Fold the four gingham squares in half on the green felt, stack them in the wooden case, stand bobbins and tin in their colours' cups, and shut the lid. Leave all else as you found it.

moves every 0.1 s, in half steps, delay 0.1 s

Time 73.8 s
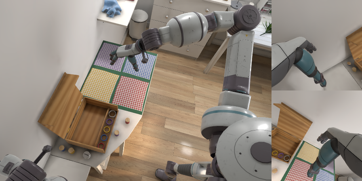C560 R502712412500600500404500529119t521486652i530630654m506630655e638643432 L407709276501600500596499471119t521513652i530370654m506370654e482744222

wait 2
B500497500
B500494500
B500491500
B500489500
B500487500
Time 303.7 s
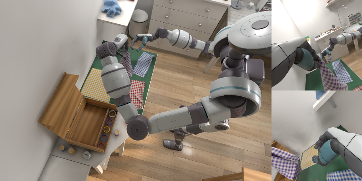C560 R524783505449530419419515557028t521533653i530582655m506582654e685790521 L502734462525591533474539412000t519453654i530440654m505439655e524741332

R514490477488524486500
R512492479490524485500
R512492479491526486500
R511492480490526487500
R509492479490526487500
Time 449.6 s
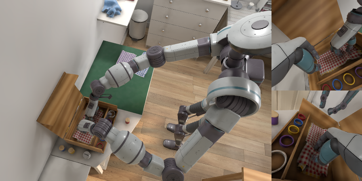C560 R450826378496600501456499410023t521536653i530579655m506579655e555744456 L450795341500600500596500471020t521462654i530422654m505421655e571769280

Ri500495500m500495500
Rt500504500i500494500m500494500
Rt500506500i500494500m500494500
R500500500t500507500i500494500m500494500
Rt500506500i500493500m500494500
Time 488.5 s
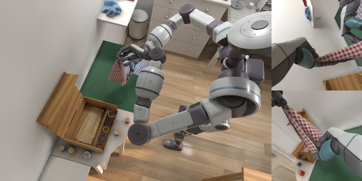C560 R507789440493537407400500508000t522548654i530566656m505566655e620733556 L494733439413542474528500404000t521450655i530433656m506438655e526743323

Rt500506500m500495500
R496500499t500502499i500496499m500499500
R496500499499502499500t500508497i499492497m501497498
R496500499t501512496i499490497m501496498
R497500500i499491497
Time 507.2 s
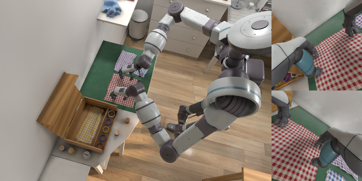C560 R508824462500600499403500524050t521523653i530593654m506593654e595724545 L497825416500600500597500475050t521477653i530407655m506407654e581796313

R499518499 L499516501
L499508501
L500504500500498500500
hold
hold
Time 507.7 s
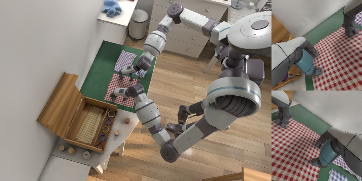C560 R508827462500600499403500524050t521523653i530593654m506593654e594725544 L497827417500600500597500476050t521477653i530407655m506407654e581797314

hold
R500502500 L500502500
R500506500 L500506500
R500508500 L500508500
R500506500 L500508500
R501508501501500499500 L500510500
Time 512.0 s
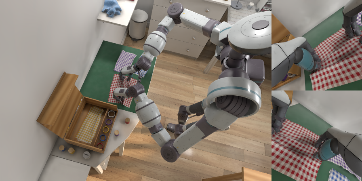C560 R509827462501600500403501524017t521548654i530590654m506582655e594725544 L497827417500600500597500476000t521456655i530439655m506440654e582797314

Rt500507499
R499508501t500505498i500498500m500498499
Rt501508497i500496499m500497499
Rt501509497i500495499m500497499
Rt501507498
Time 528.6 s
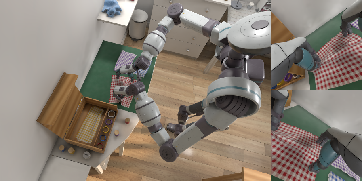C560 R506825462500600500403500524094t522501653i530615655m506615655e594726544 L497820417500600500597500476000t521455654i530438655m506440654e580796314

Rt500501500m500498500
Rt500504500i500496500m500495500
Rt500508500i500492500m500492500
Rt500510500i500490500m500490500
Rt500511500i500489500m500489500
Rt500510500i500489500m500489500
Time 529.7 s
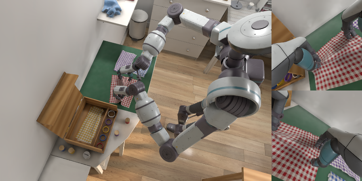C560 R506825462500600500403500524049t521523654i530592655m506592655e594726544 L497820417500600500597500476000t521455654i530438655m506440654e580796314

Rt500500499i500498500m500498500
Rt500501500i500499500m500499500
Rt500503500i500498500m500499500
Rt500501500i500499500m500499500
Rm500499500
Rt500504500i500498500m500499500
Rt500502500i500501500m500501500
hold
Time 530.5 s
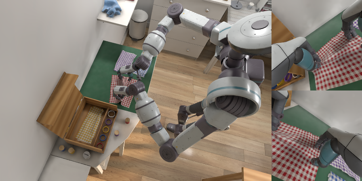C560 R506825462500600500403500524043t521526653i530589655m506590654e594726544 L497820417500600500597500476000t521455654i530438655m506440654e580796314

Rm500501500
R497500500
hold
R497500500499498501500
hold
hold
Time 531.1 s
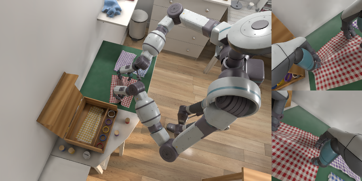C560 R505825462499600499403500524044t521526653i530590655m506590654e595726544 L497820417500600500597500476000t521455654i530438655m506440654e580796314

hold
R500500500501500501500
R497500500
hold
hold
hold
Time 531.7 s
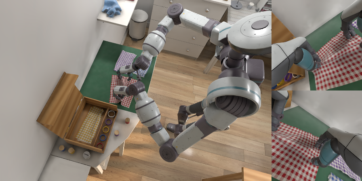C560 R505825462499600500403499524044t521526653i530590655m506590654e595726544 L497820417500600500597500476000t521455654i530438655m506440654e580796314

hold
R500502500
R501506501500502500500
R501510501
R500510500
hold
R500502500
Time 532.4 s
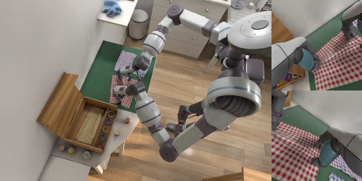C560 R505827462499600500403499524044t521526653i530590655m506590654e595727544 L497820417500600500597500476000t521455654i530438655m506440654e580796314

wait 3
R500502500
R500504500
R500506500
R500506500
R500506500
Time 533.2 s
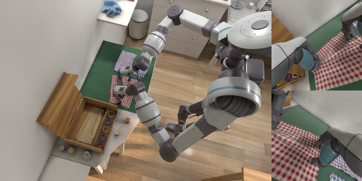C560 R505827462499600500403499524044t521526653i530590655m506590654e595728543 L497820417500600500597500476000t521455654i530438655m506440654e580796314

hold
Rt500499501
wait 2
Rt500503500i500496500m500497500
Rt500505500i500495500m500495500
Ri500495500
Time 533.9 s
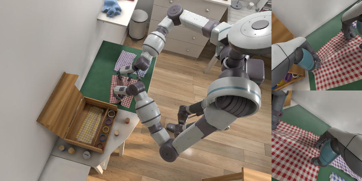C560 R505827462499600500403499524040t521527653i530587655m506588654e595728543 L497820416500600500597500476000t521455654i530438655m506440654e580796314

R499504501t500505500i500495500m500495500
Rt501506500i500495500m500495500
Rt500506500i500495500m500495500
Rt500508499i500495500m500495500
Rt500508499i500495500m500495500
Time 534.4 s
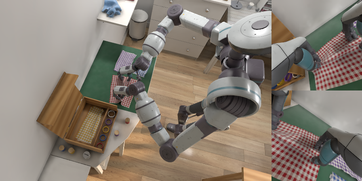C560 R505827462499600500403500524029t521530654i530580655m506580654e595728543 L497820416500600500597500476000t521455654i530438655m506440654e580796314

Rt500508499i500495500m500495500
Ri500494500m500495500
Rt500506500i500494500m500495500
Rt500506500i500494500m500495500
Rt500506500i500494500m500495500
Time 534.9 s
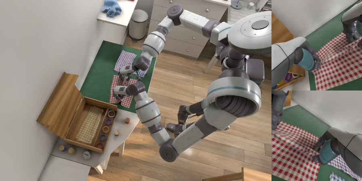C560 R505827462499600500403499524015t521536654i530571655m506573655e595728543 L497820416500600500597500476000t521455654i530438655m506440654e580796314

R500506503t501508500i500494500m500495500
Rt501508499i500494500m500495500
Rt501509499i500493499m500495500
R499506501t500509499i500494499m500495500
Rm500495500
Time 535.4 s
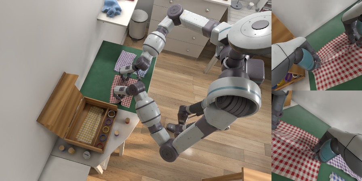C560 R505827462499600500403499524001t521543654i530563655m506565655e595728544 L497820416500600500597500476000t521455654i530438655m506440654e580796314

R499504501t500508499m500495499
Rt500507498i500496499m500498499
R499506501t501512497i500493498m500497498
Rt501516495i499490496m500496497
Rm500495498
hold
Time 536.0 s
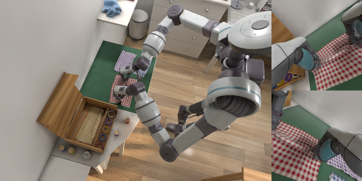C560 R505827462499600500403499524000t521544655i530561654m506563654e595728544 L497820416500600500597500476000t521455654i530438655m506440654e580796314

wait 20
R501504501
R501500501
R500496500
R500492500
R500488500 L500498500
R503484500501500499500 L500496500
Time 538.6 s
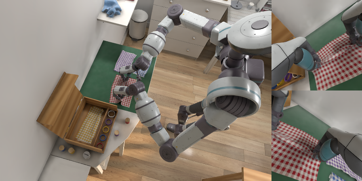C560 R505826462499600500403499524000t520543655i529561654m506560654e595727544 L497820417500600500597500476000t521455654i530438655m506440654e580796314

R501480499 L500496500
R501478499 L500496500
R501478499 L500496500
R503478500 L499492501
R501476499e497482503 L499490501
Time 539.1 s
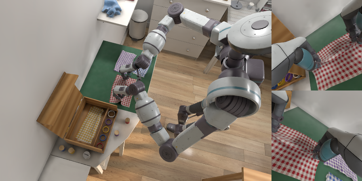C560 R505820462499600501403499524000t520543655i529561654m506560654e595725545 L497819417500600500597500476000t521455654i530438655m506440654e579796315

R501476499 L497490500
R499474499 L499486499
R503476500500500497500 L499484499
R500472500 L499480501
R500472500 L499478501
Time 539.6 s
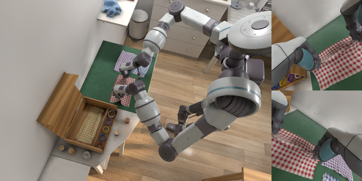C560 R506814462500600501403500524000t520543655i529561654m506560654e595721546 L496816416500600500597500476000t521455654i530438655m506440654e578795315

R501472499 L500474500
R503472500e500480506 L500472500
R501470501e500478506 L499470501
R501470501e500482506 L497468500
R500470500e501484504 L497464500
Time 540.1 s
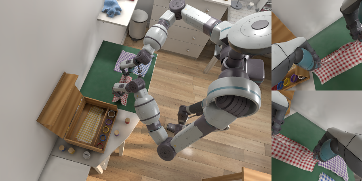C560 R506807462500600501403500525000t520543655i529561654m506560654e595716547 L496809417500600500597500476000t521455654i530438655m506440654e575794316

R501470499e501484504 L497462500
R501468499e501482504 L496462501
R503472500e501484504 L497466500
R500474500e501486504 L499468501
R500478500e501488504 L499472501
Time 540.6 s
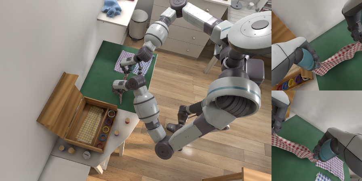C560 R506799462500600501403500525000t520543655i529561654m506560654e596712548 L495799417500600500597500476000t521455654i530438655m506440654e570792318

R500486500e501492501 L500482500
R500490500e501496501 L499486499
Re500496500
hold
hold
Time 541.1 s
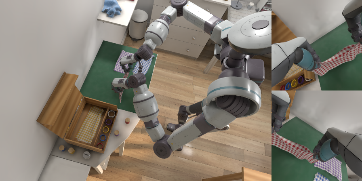C560 R506796462500600501403500525000t520543655i529561654m506560654e596711549 L495796417500600500597500476000t521455654i530438655m506440654e569791319

hold
hold
hold
hold
hold
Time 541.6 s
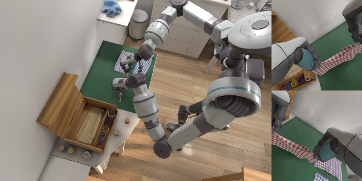C560 R506796462500600501403500525000t520543655i529561654m506560654e596711549 L495795417500600500597500476000t521455654i530438655m506440654e569791319

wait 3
R494500503500500503500 L493500502
R487500504 L486500503
R476502508501500504500 L477500506501500504500
R469502509502500507500 L470502508502500507500
R466506509502500510500 L465508508503502508500
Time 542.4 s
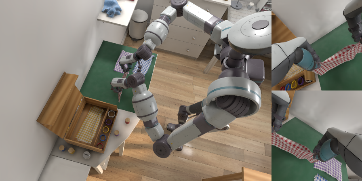C560 R503796463498600501403498525000t520543655i529561654m506560654e595712548 L492795418498600501597502476000t521455654i530438655m506440654e568791320

R466508509502500510500e494506494 L465510508502502510500
R473512508502500510500e496506496 L472514506503500511500
R482512507503500511500 L482516505503500511500
R497522503502500513500 L497524500503500511500
R508526500502500513500 L511528497503500511500
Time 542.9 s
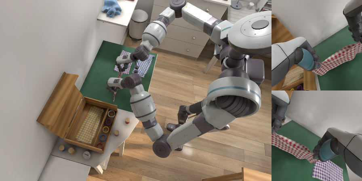C560 R496799465489599503404489524000t520543655i529561654m506560654e595715547 L484799419490599502596510475000t521455654i530438655m506440654e569791319

R520534497503500511500 L521534495504500513500
R525536494503500511500 L525536494504500513500e540516470
R528538491503500511500e511532500 L527536492503500511500e540514470
R527534492503500511500e511528500 L527534492503500511500e540512472
R527530492503500511500e513528498 L530530492503500511500
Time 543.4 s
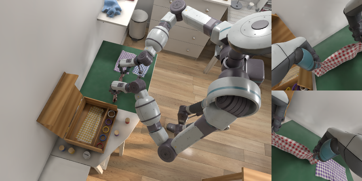C560 R501807464479598505405479524000t520543654i529561654m506560654e598723548 L489807418480598505595521476000t521455654i530438655m506440654e580795312

R531532494503500511500e516534498 L531532491503500511500
R534532491503500511500e516534498 L531530491503500511500
R532530492503500511500e516532498 L532528492503500511500
R532528492503500511500e516532498 L532526492503500511500
R532528492503500511500e516532498 L534528491503500511500
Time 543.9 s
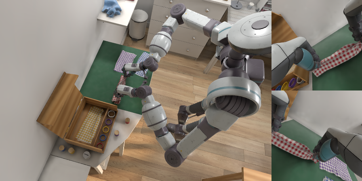C560 R508814462470595507408469523000t520543654i529561654m506560654e603731548 L497814416470595508592531476000t521455654i530438655m506440654e591798306

R535528492503500511500e514532497 L534528491502500510500
R534526491504500510500 L534526491502500510500
R534526491503500508500 L534524491503500508500
R534522491503500508500 L534522491503500508500
R531518494502502507500 L530518492503498508500
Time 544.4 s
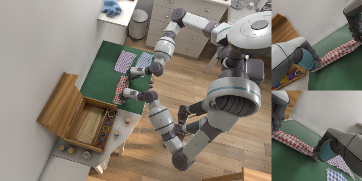C560 R516821460461592510411460522000t520543654i529561654m506560654e607739547 L505821414462592510589539477000t521455654i530438655m506440654e603800301

R525516494500500506500 L525516494502500507500
R515512495501500504500e503508497 L518512495501500504500
R510508498 L510508496
R504504499
R503502500500500500500
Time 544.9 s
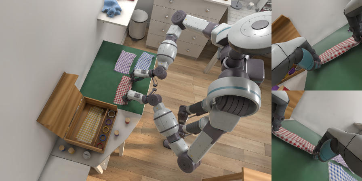C560 R521824459458590511413456522000t520543654i529561654m506560654e608741547 L510824413458590511587543478000t521455654i530438655m506440654e609800299

R500500500
hold
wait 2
R497496500 L499496501
R496492501 L494492503
R490486502500500497500 L489486503499500499500e477494500
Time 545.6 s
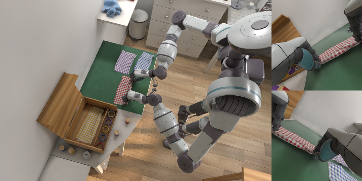C560 R521823459458590511413456522000t520543654i529561654m506560654e608741547 L510823413459590511588543478000t521455654i530438655m506440654e608801299

R486480503499500496500 L485480505499502496500e469492501
R480472503497498494500 L480472506497502494500e463492506
R479468505497498492500 L477468506498502493500e461494509
R476460505497498492500 L476460508498502493500
R476458505497498492500 L475458506498502493500
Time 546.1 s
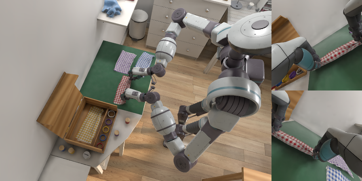C560 R517817460462592509411461522000t520543654i529561654m506560654e606735548 L505817414462592510589539476000t521455654i530438655m506440654e599799301

R476454505498500493500e487462507 L475456506498502493500
R477454503500500494500e485462505 L476454508
R477452503500500494500e487464504 L477452506499500496500
R477450503e492468506 L480452506499500496500
R479446505499500496500e492466506 L480448503499500496500
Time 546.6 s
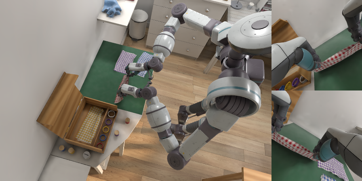C560 R511806461467594508408466522000t520543654i529561654m506560654e603726550 L499806416467594509591534475000t521455654i530438655m506440654e589796305

R480448503e492466506 L480446503499500496500
R480448503500500497500e492466506 L479446502499500496500
R479446502500500497500e492466503 L479448502
R479450502499500496500e490468502 L480452500499500496500
R479452499e489470500 L479452499
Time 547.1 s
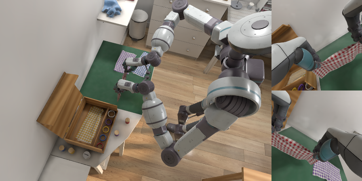C560 R506792461470595507408469522000t520543654i529561654m506560654e601718551 L494793416470595508592531475000t521455654i530438655m506440654e579793309

R477452495e484472496 L477450495
R473448488 L476450488
R471450478 L473450476
R471452469 L470452471
R468454464e460476475 L468454464
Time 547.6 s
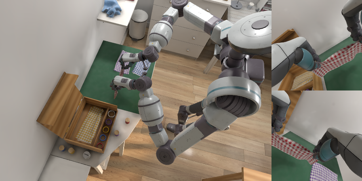C560 R500780458471595507407470522000t520543654i529561654m506560654e595712548 L488780413471595508592530474000t521455654i530438655m506440654e571788309

R468460461e456478471 L468460461
R467470460e457486470 L467472460
R468482458e458494468 L467482460
R467486460 L467486460
R468492458 L468490458
